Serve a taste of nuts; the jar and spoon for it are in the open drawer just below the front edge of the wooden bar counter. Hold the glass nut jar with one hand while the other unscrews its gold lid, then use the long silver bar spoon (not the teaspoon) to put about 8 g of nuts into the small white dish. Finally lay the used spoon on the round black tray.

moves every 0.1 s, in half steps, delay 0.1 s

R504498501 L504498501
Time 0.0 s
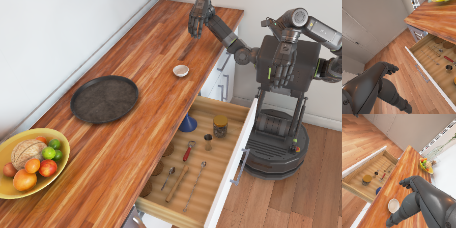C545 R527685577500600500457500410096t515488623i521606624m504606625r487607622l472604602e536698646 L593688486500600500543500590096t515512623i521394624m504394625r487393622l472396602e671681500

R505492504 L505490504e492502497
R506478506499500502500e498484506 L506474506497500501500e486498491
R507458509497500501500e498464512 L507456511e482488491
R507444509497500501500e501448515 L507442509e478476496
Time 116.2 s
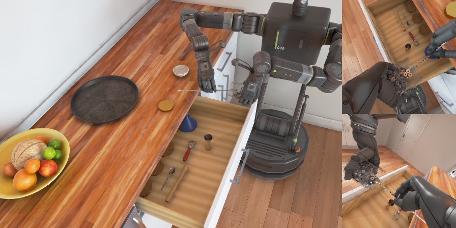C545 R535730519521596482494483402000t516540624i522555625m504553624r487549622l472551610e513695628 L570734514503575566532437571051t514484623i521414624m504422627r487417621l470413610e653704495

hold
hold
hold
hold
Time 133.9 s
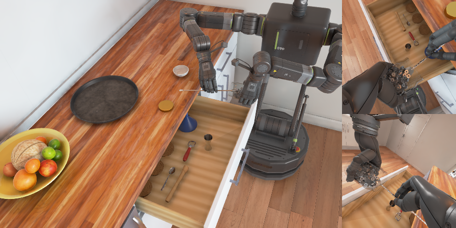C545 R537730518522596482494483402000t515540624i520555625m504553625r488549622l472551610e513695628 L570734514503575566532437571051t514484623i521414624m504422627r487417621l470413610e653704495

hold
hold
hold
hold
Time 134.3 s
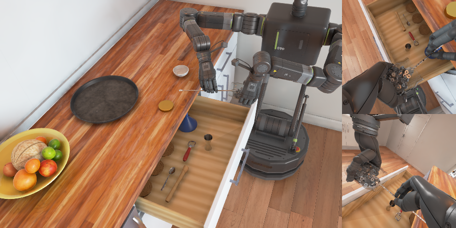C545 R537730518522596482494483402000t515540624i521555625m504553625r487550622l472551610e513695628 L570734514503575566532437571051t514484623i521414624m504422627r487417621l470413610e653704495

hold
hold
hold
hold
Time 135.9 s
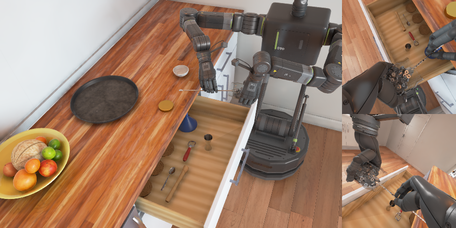C545 R537730518522596482494483402000t515540624i521555625m504553625r487550622l472551610e513695628 L570734514503575566532437571051t514484623i521414624m504422627r487417621l470413610e653704495

hold
hold
hold
hold
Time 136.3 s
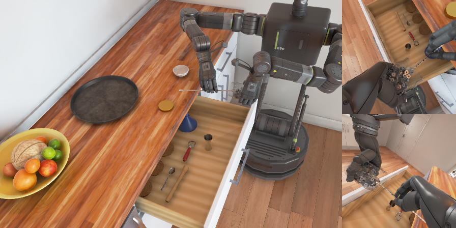C545 R537730518522596482494483402000t515540624i521555625m504553625r487550622l472551610e513695628 L570734514503575566532437571051t514484623i521414624m504422627r487417621l470413610e653704495

hold
hold
hold
hold
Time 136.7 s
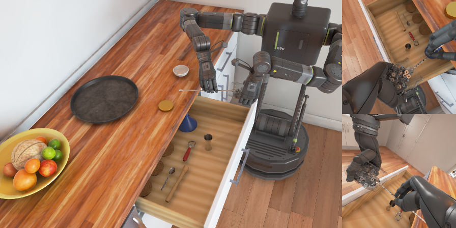C545 R537730518522596482494483402000t515540624i521555625m504553625r487550622l472551610e513695628 L570734514503575566532437571051t514484623i521414624m504422627r487417621l470413610e653704495

hold
hold
hold
hold
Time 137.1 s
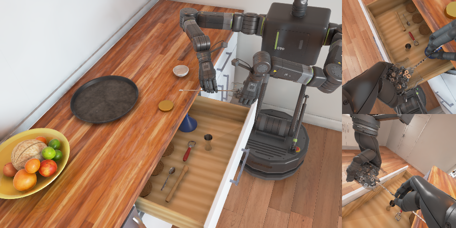C545 R537730518522596482494483402000t515540624i521555625m504553625r487550622l472551610e513695628 L570734514503575566532437571051t514484623i521414624m504422627r487417621l470413610e653704495

Rt500517493i500488495r500499500
hold
hold
hold
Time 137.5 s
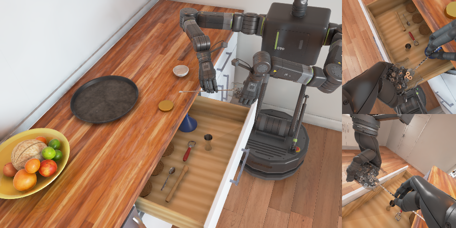C545 R537730518522596482494483402000t515540624i522555625m504553625r487551622l472551610e513695628 L570734514503575566532437571051t514484623i521414624m504422627r487417621l470413610e653704495

hold
hold
hold
Ri499489496r501497499
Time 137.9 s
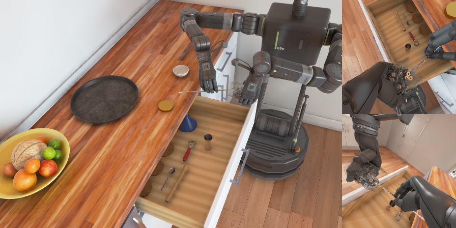C545 R537730518522596482494483402000t515540624i522555625m504553625r487551622l472551610e513695628 L570734514503575566532437571051t514484623i521414624m504422627r487417621l470413610e653704495

hold
hold
hold
hold
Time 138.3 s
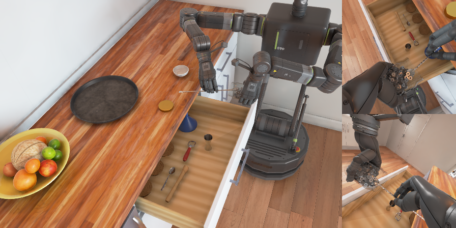C545 R537730518522596482494483402000t515540624i522555625m504553625r487551622l472551610e513695628 L570734514503575566532437571051t514484623i521414624m504422627r487417621l470413610e653704495

hold
hold
hold
hold
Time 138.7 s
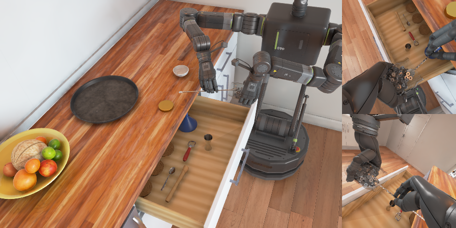C545 R537730518522596482494483402000t515540624i522555625m504553625r487551622l472551610e513695628 L570734514503575566532437571051t514484623i521414624m504422627r487417621l470413610e653704495

hold
hold
hold
hold
Rt501517493i498489495r500497498
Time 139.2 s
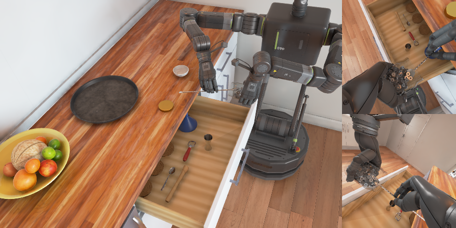C545 R537730518522596482494483402000t515540624i522555625m504553625r487551623l472551610e513695628 L570734514503575566532437571051t514484623i521414624m504422627r487417621l470413610e653704495

hold
hold
hold
R504496501501500498500
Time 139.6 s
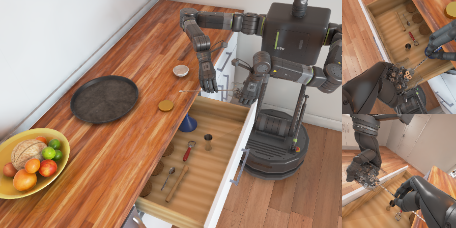C545 R537730518522596482494483402000t515540624i521555625m504553625r487550622l472551610e513695628 L570734514503575566532437571051t514484623i521414624m504422627r487417621l470413610e653704495

R504496501503500499500
R502494501504500499500
R502494501507500498500
R502492501507500498500
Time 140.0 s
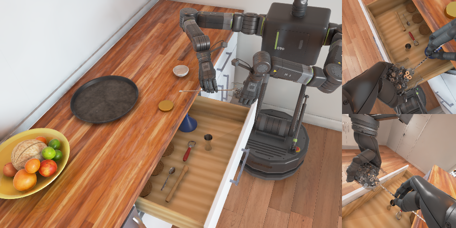C545 R537730518523596484494485401000t515540624i521555625m504553625r487550622l472551610e513695627 L570734514503575566532437571051t514484623i521414624m504422627r487417621l470413610e653704495

R501492503509500497500
R499490502511500497500
R497490503511498497500
R493490502509498497500
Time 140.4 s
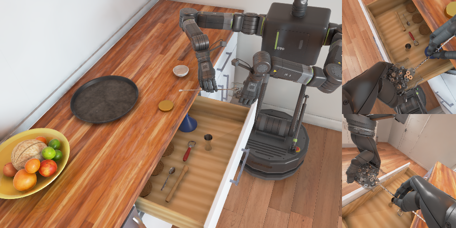C545 R536729519525596491493492401000t515540624i521555625m504553625r487550622l472551610e512694625 L570734514503575566532437571051t514484623i521414624m504422627r487417621l470413610e653704495

R490490505509500499500
R485488506506500500500
R483486507504500499500e503490499
R476486509504500501500
